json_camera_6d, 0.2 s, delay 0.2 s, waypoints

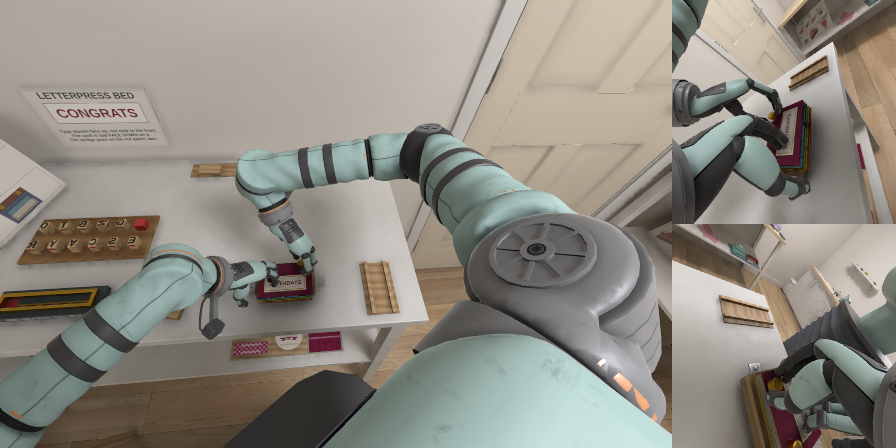R -73 78 629, -5 62 79, 65 62 -44, 21, tips 12 23 104, 18 56 105, 3 56 105. L -151 133 589, -4 60 80, -72 54 -44, 53, tips 13 -7 104, 18 -72 105, 4 -72 105. Base. Head -40 49. Camera 1416, 5 -61 -79
{"right": {"position": [-0.073, 0.078, 0.629], "rotation": [0.760, -0.485, 0.432, 0.647, 0.620, -0.443], "gripper": 0.021, "thumb": [0.012, 0.023, 0.104], "index": [0.018, 0.056, 0.105], "middle": [0.003, 0.056, 0.105]}, "left": {"position": [-0.151, 0.133, 0.589], "rotation": [0.693, 0.591, -0.412, -0.720, 0.538, -0.439], "gripper": 0.053, "thumb": [0.013, -0.007, 0.104], "index": [0.018, -0.072, 0.105], "middle": [0.004, -0.072, 0.105]}, "base": [0.000, 0.000, 0.000], "head": [-0.698, 0.850]}

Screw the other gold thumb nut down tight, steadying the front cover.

{"right": {"position": [-0.073, 0.077, 0.630], "rotation": [0.852, -0.387, 0.352, 0.521, 0.688, -0.505], "gripper": 0.011, "thumb": [0.013, 0.027, 0.105], "index": [0.018, 0.051, 0.105], "middle": [0.003, 0.050, 0.105]}, "left": {"position": [-0.152, 0.138, 0.595], "rotation": [0.694, 0.587, -0.418, -0.719, 0.528, -0.453], "gripper": 0.056, "thumb": [0.013, -0.007, 0.104], "index": [0.018, -0.071, 0.105], "middle": [0.004, -0.079, 0.108]}, "base": [0.000, 0.000, 0.000], "head": [-0.685, 0.852]}
